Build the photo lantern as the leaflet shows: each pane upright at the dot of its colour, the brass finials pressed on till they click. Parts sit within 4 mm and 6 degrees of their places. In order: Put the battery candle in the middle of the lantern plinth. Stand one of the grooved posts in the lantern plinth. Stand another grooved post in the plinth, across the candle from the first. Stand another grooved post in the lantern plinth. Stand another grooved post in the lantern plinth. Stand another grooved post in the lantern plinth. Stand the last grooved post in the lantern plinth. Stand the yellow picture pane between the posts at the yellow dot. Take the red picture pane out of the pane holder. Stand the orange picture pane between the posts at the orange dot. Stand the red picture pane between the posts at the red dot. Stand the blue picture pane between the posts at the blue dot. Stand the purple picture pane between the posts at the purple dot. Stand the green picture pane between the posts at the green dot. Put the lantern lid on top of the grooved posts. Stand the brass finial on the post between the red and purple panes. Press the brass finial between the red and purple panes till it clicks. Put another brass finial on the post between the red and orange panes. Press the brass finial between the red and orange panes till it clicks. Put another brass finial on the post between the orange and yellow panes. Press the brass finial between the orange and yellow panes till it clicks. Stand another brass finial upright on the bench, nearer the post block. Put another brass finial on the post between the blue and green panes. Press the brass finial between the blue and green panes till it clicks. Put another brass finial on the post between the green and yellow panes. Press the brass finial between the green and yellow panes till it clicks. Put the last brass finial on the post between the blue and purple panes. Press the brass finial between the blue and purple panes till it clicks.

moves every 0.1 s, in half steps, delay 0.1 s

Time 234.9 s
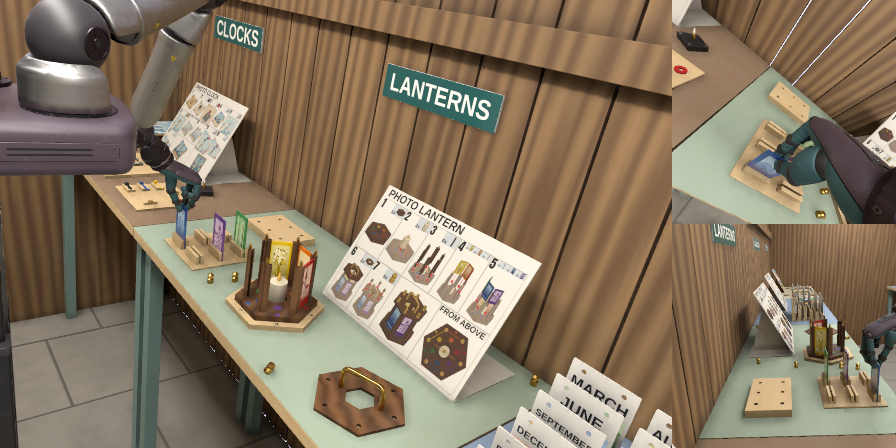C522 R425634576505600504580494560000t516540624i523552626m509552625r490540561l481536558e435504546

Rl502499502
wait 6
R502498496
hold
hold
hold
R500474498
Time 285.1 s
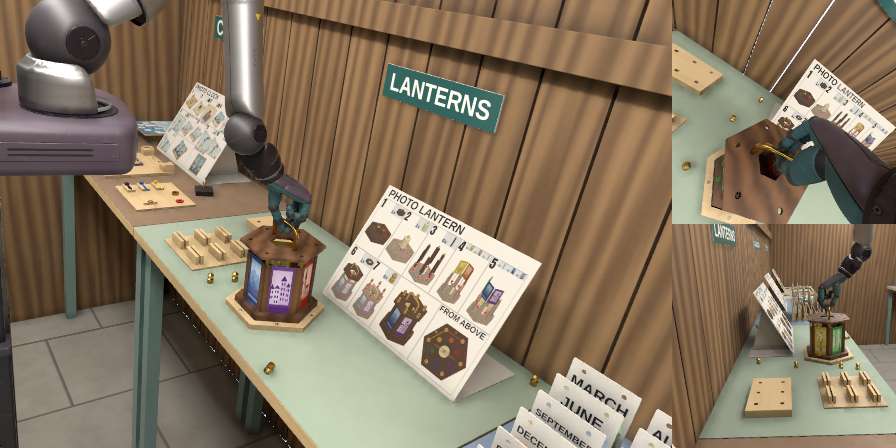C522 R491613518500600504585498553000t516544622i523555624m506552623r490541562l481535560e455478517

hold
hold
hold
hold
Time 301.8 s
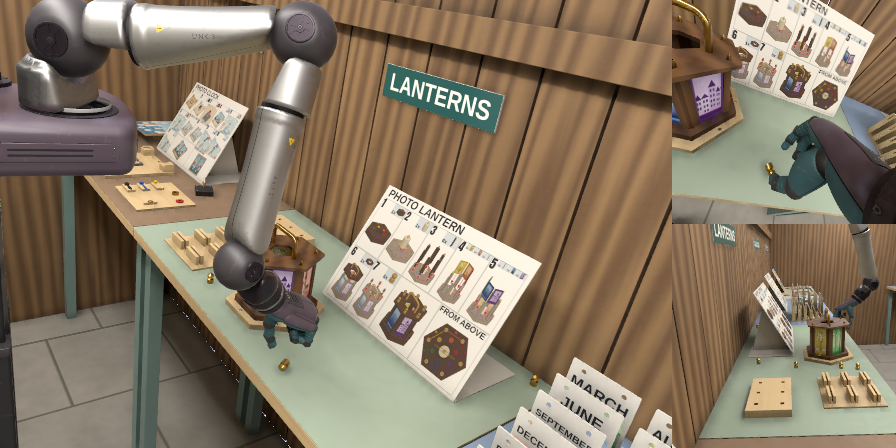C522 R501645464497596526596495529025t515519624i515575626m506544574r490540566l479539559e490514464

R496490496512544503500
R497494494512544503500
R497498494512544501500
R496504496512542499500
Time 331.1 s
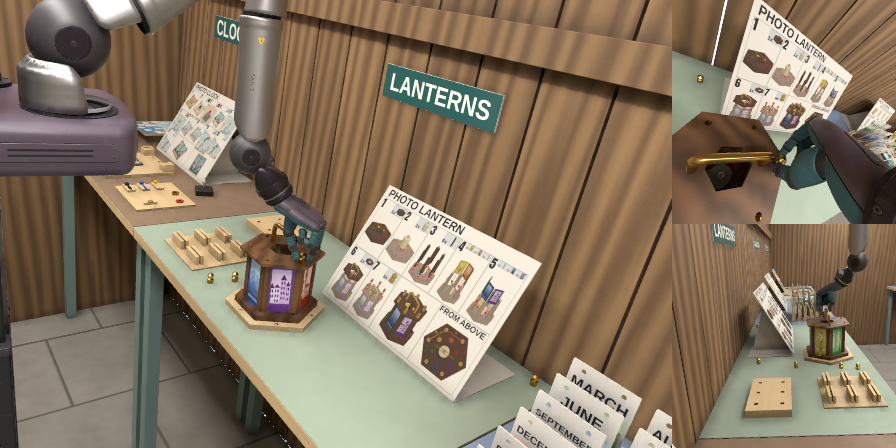C522 R502622504505600500599495509003t515535624i516560625m507544565r490540558l478540553e469485505

R498476498t500490500i499509500m500500502r500500502l501500502
R498448498t500489500i499509500m500501503r500500503l501500503
R494414501t500493500i499505500m500501504r500500503l501500504
R489392507t500498500i500501500l500499504
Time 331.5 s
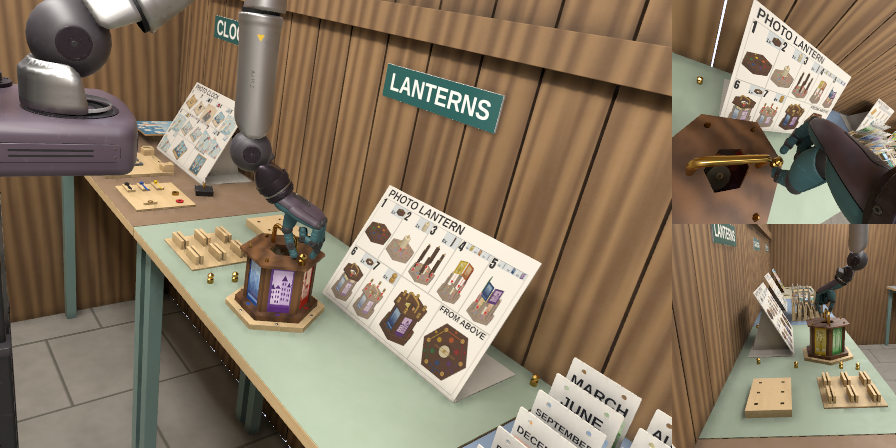C522 R502615505505600500599495509018t515524624i515569625m507545569r490540562l479540556e465477503

R488392527500498500500r500500502l500500502
R489408553m499500502r500500502l500500502
R492448583r500500502
R490486609500498500500m500500502r500500502
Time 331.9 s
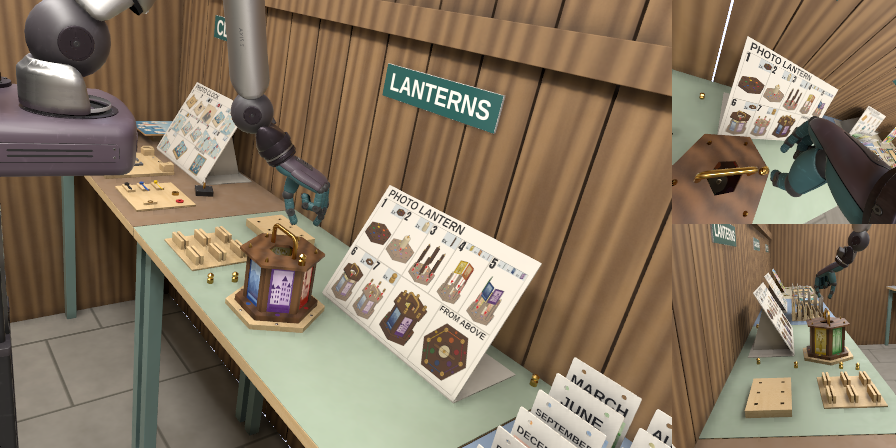C522 R501600510506600500599494510018t515524624i515569625m506545571r490540564l479539559e449464505

R483520622r500500502
R475540623500498500500m500500502
R469552617
R469556615502498500500m500499501
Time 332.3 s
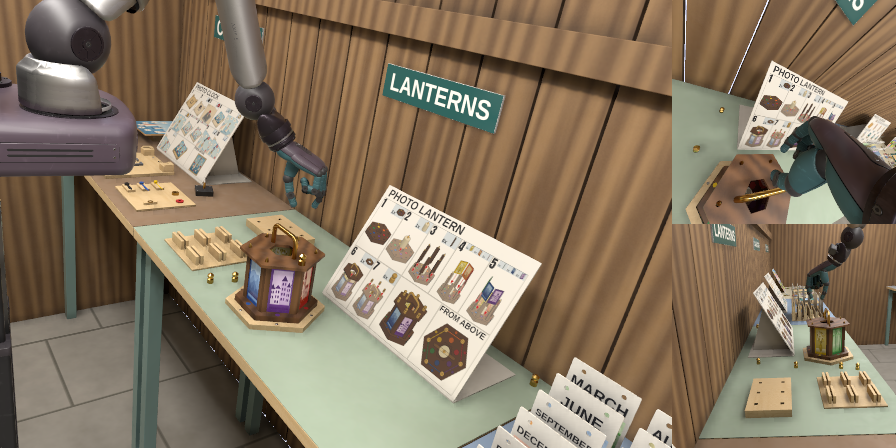C522 R498603531505600500599495511018t515524624i515569625m506545573r490540566l479539560e440471522

R474560615m500499501
R484562614500496500500
R504564612
R526566606
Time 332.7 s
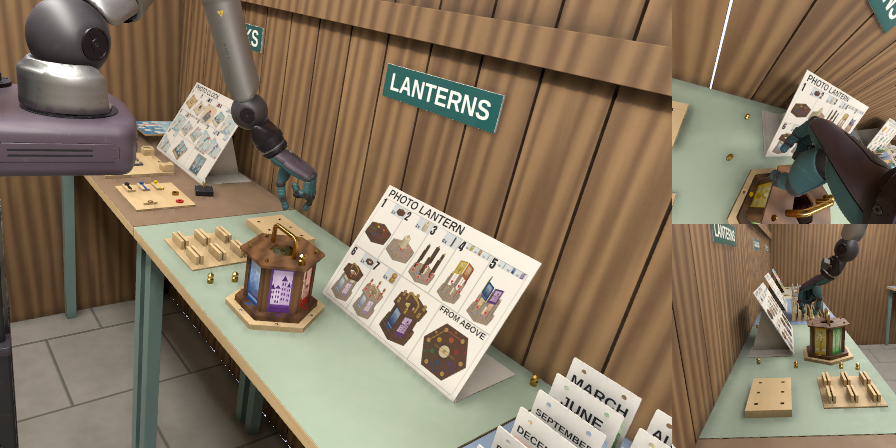C522 R494614551505600500599495512017t515524624i515569625m506544574r490540566l479539560e431484538

R551566594502498498500e482606562
R572568580e531598533
R590566560502498500500
R604566543
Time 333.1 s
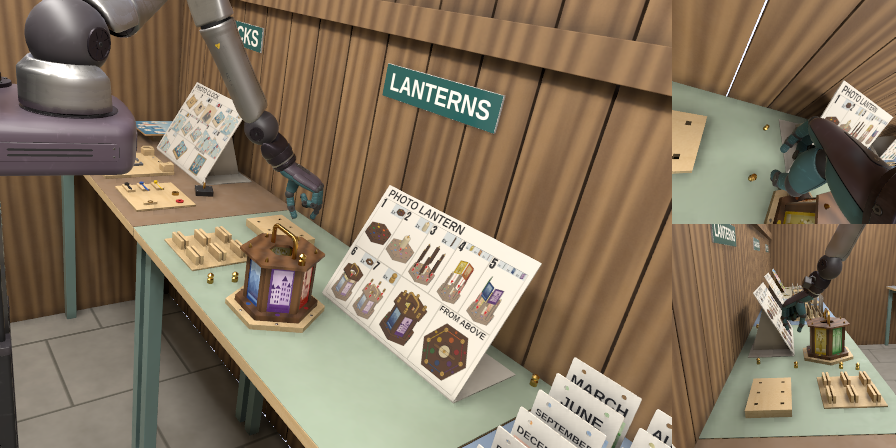C522 R505627569505600500599495514017t515524624i515569625m506544574r490540566l479539560e433502546

R613564528
R616564517
R613562506502500498500
R604560498
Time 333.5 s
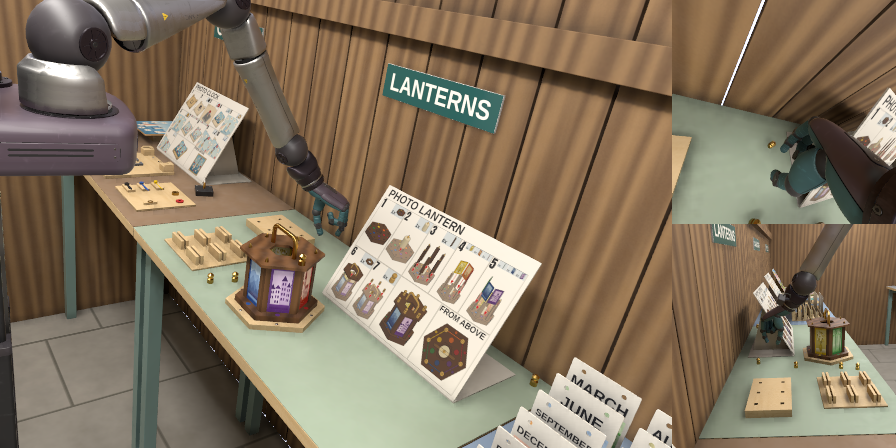C522 R525639574505600500599495514017t515524624i515569625m506544574r490540566l479539560e454516538

R580556493
R551550491
R525534492
hold
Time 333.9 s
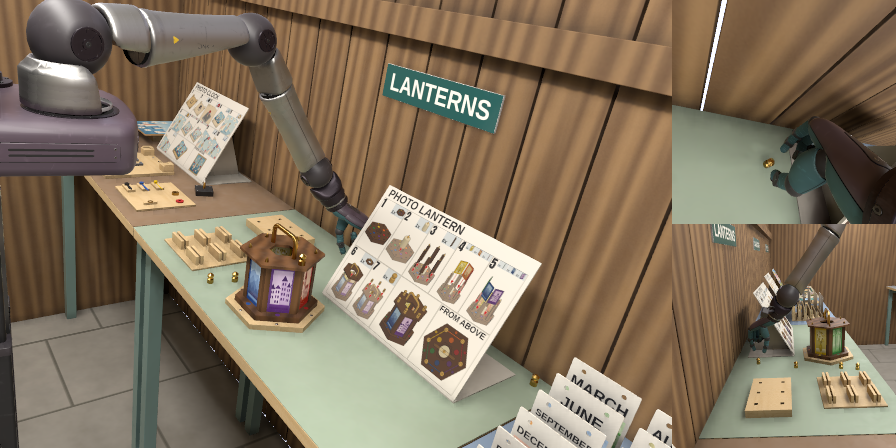C522 R535648574505600500599495514017t515524624i515569625m506544574r490540566l479539560e463528532

hold
R500498496500498500500
hold
hold
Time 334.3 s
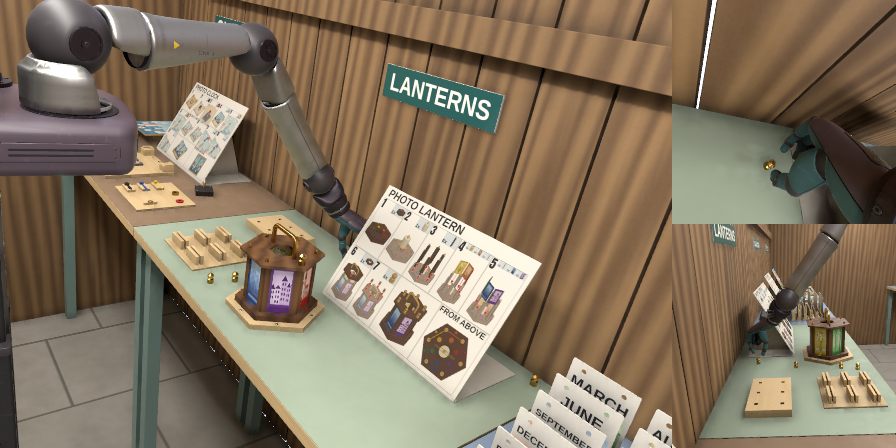C522 R536649573505600500599495515017t515524624i515569625m506544574r490540566l479539560e464529532

hold
R502514498
R504532498502502500500
R502542496
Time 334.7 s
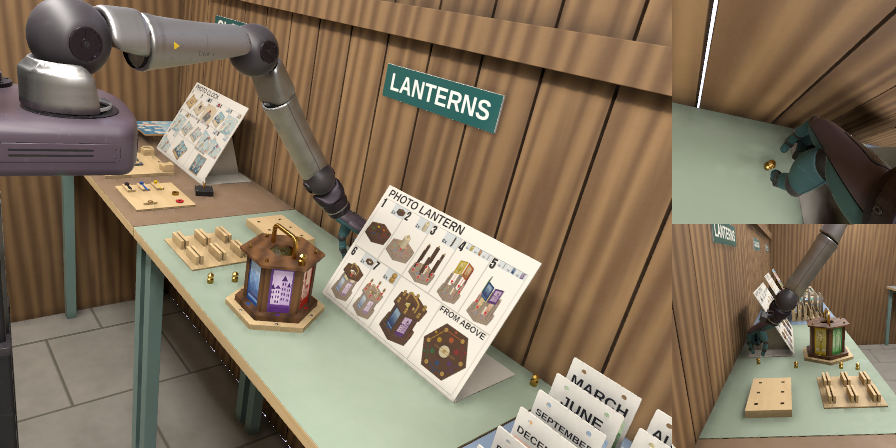C522 R536652574505600501599495515017t515524624i515569625m506544574r490540566l479539560e464531531

R502540496e498548498
R500526496
hold
hold
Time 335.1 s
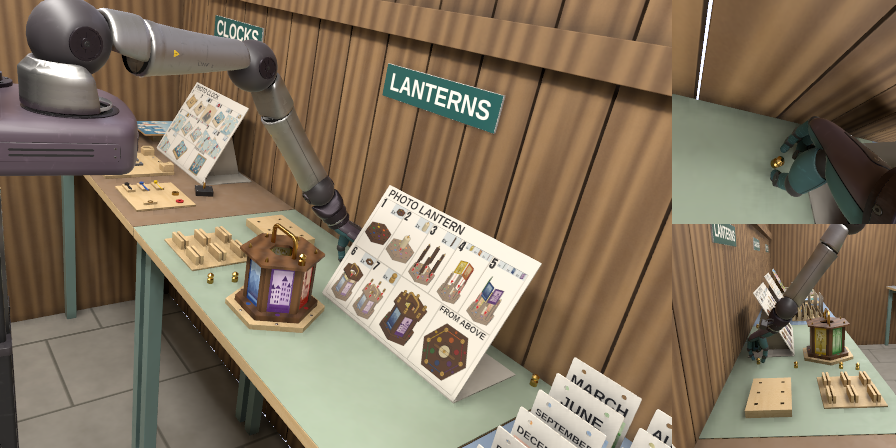C522 R536657573505600501599495514017t515524624i515569625m506544574r490540566l479539560e464537531

hold
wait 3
R498500498t500505500i500495500
hold
Rt500505500i500495500
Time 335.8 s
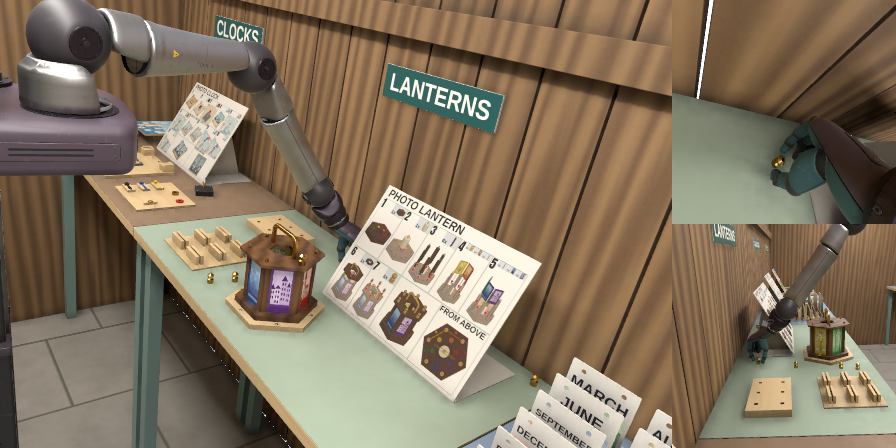C522 R536657574505600501599495514012t515528624i515566626m506544574r490540566l479539560e464538531

R498500496t500505500i500495500
Rt500504500i500495500
Rt500505500i500494500
Rt500505500i501494500
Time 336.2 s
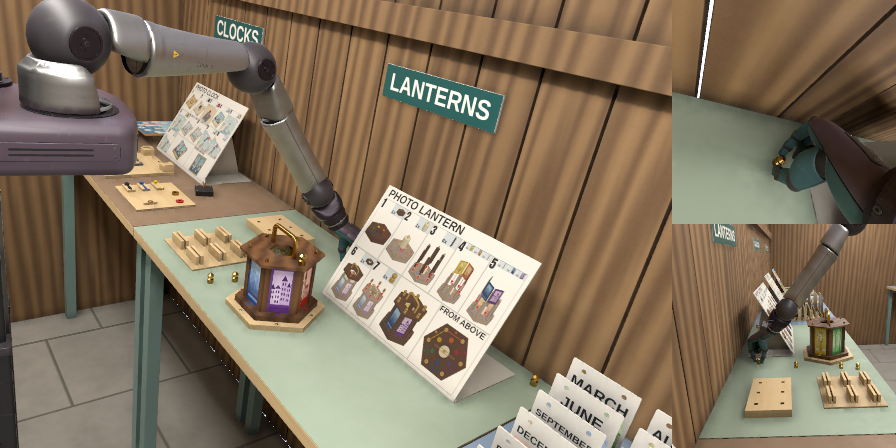C522 R536657573505600501599495514005t515533625i515560626m506544574r490540566l479539560e463538531

Rt500501500i500497500
Rt501505498i501494498l500500499
Rt501510497i502490496m500500497r500500498l500500497
Rt501513496i502487495r500500497l501500497
Rt501513496m500500497
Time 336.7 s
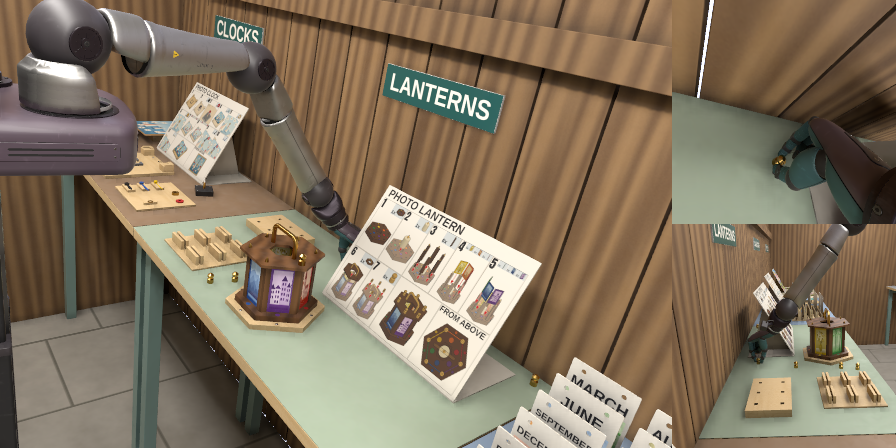C522 R536657573505600501599495514002t515534624i516558625m506544573r490540565l479539558e463538531

Rt501514496m500500497r500500497l501501498
Ri502488496m500500497r500500497l500500498
Rm500500497l500500498
Rt502513496m500500497r500500497l500500498
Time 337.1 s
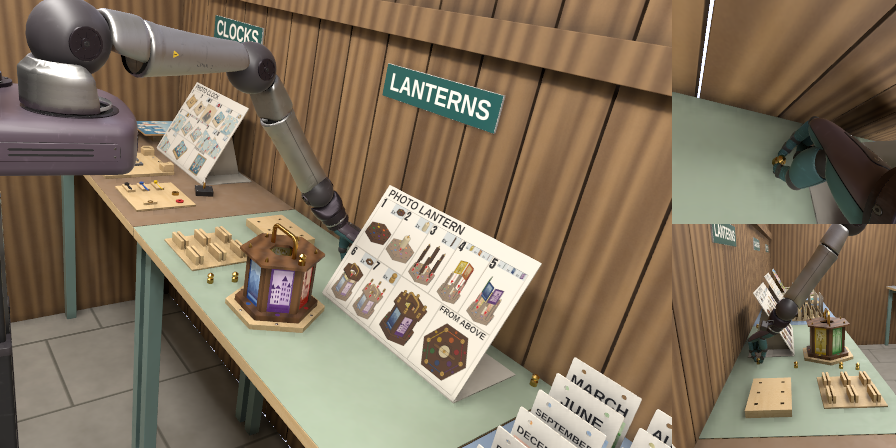C522 R536657573505600501599495514002t515535624i516558626m506544568r491540560l479540554e463538531

Rl501499501
hold
hold
Rl501499501
hold
Rl501499501
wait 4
R500482498
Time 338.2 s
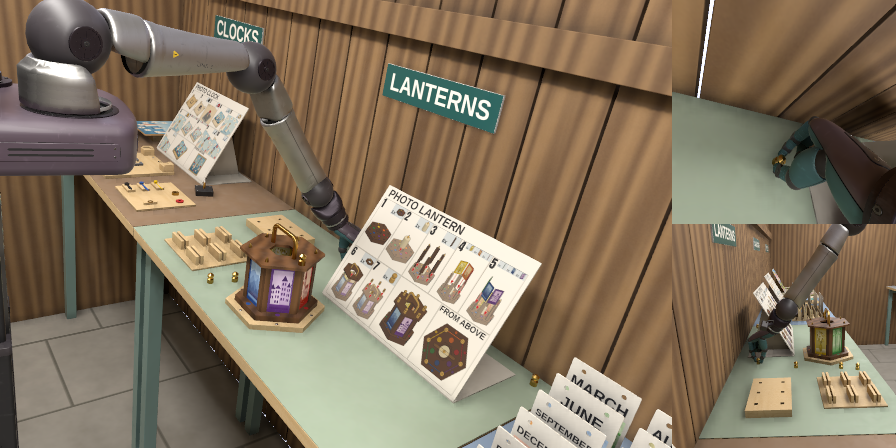C522 R536657573505600501599495514002t515535624i516558626m506544567r491540559l480538556e463538531

R500466498
R500456498
R498458496
R498470496
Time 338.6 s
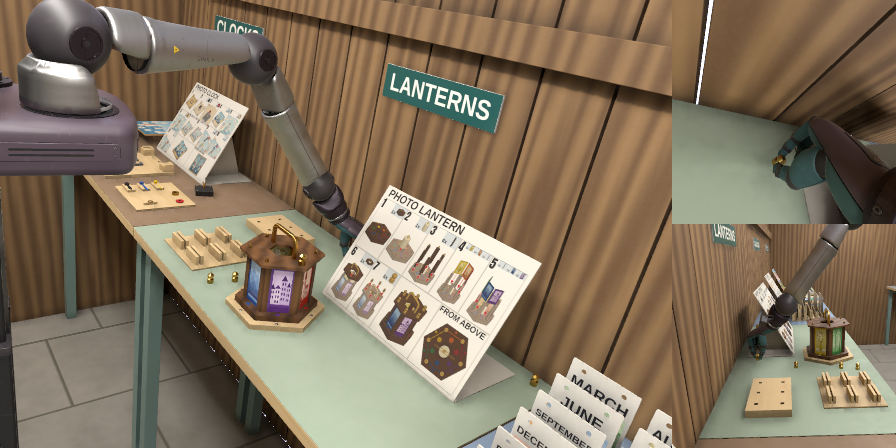C522 R536651573505600501599495514002t515535624i516558626m506544567r491540559l480538556e463532532

hold
hold
hold
hold
R496472500500498500500
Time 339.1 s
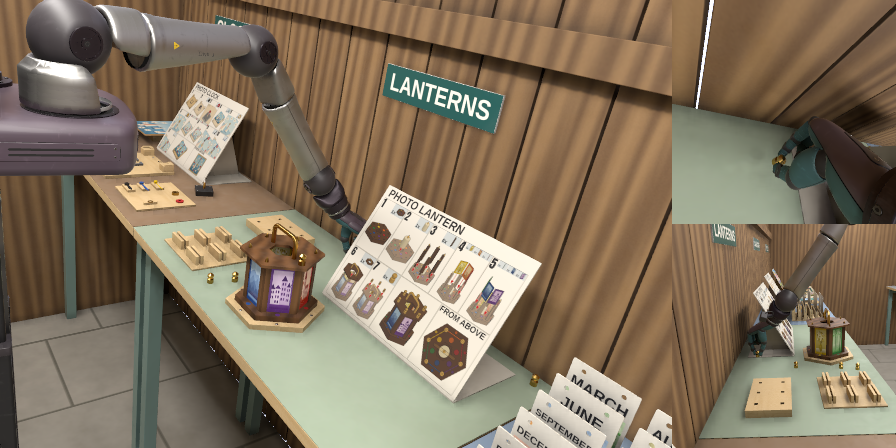C522 R536650573505600501599495514002t515535624i516558626m506544567r491540559l480538556e463530532

R491442507
R478410518
R460394524500496500500e471402513
R440388526e455392516
